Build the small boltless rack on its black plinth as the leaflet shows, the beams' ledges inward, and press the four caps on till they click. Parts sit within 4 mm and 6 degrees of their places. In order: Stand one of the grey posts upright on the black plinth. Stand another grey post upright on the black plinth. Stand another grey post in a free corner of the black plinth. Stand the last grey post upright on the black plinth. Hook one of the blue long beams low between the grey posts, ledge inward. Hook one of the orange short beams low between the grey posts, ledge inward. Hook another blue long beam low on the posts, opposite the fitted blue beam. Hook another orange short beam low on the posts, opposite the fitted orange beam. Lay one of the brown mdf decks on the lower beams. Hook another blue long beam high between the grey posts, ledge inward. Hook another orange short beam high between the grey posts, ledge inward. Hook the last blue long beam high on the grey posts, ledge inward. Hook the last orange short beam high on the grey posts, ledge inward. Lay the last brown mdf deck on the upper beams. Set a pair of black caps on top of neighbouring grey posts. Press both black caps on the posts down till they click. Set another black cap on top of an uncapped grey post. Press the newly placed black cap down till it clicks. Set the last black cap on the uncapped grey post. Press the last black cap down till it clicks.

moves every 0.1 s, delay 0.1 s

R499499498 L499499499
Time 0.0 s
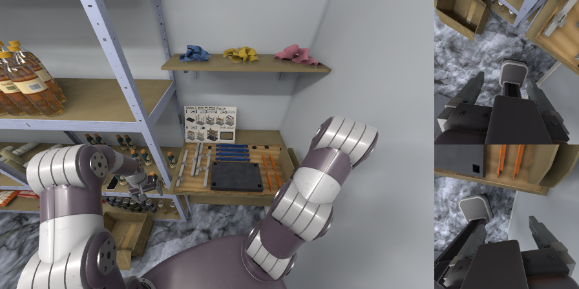C545 R592662340500600500594500533094e562553304 L417671332500600501594500533094e430559289

R499497499 L499497498
R500491499e500493500 L500492498e500493500
R500484498e501485500 L500485498e500485501
R500478498e500479500 L499479499e500479501
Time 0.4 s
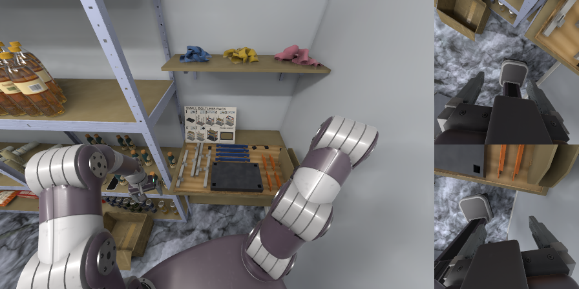C545 R592662340500600500594500533094e562554304 L417670332500600500594500533094e430560289

R499474498e499477499 L499474499e500477498
R499474499e498477499 L499474499e501477498
R499475499e499478499 L500476499e500478499
R499477499e500479500 L500478498e500479500
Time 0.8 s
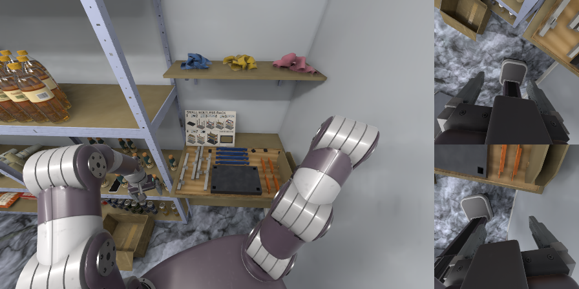C544 R592660340500600500594500533094e562552304 L417669332500600500594500533094e430558288

R499479498e500479500 L499479499e500479500
R500480498e501480501 L499480499e500480500
R500479498e500480500 L499479499e500479500
R499478499e500480500 L500478498e500479500
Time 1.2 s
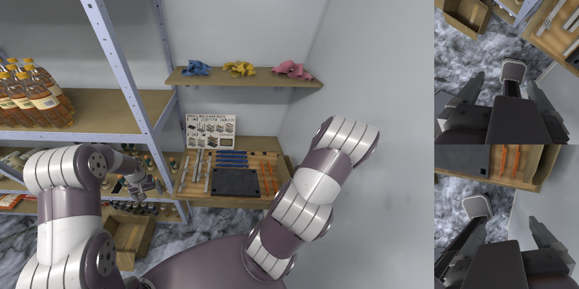C545 R592661340500600500594500533094e562553303 L417669332500600500594500533094e430558288

R499478499e500479500 L500479498e500479500
R499480498e501480501 L499480498e500480500
R500483498e502481502 L499483498e499482502
R500488498e503486503 L499489499e499486503
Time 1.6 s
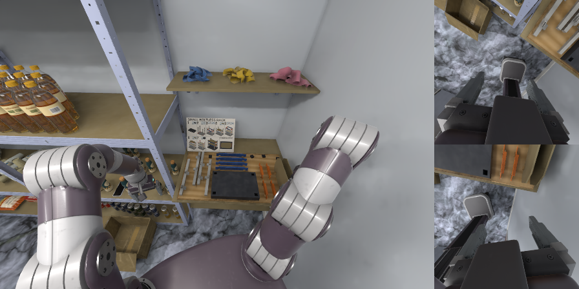C544 R592661340500600500594500533094e562553304 L417670332500600500594500533094e430558289

hold
R499499499
R499499499 L500499498
hold
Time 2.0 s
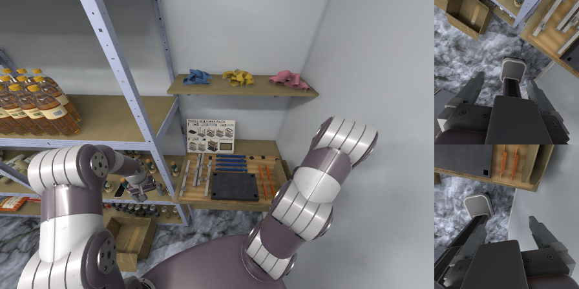C545 R592663340500600500594500533094e563553304 L417671332500600500594500533094e430559289

hold
L504499492
L510499485
L515499479
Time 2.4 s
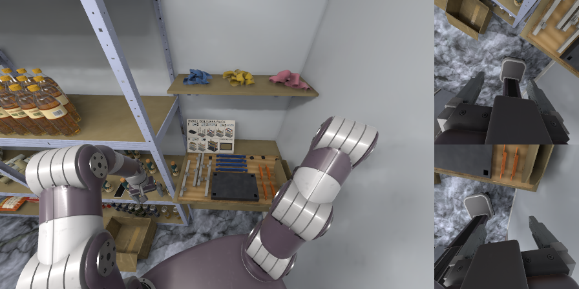C545 R592662340500600500594500533094e563553304 L419671329500600500594500533094e431558288

L518499477
L516499479
L511499484
L505499491
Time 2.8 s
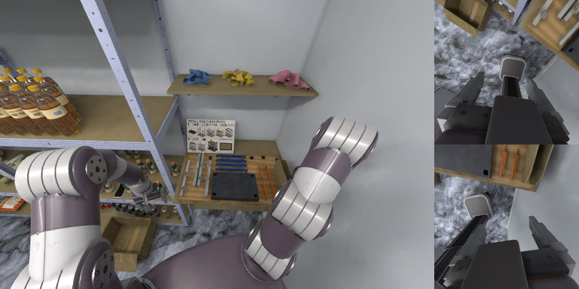C544 R592662340500600500594500533094e562553305 L425671322500600501594500533094e434555284

hold
hold
hold
hold
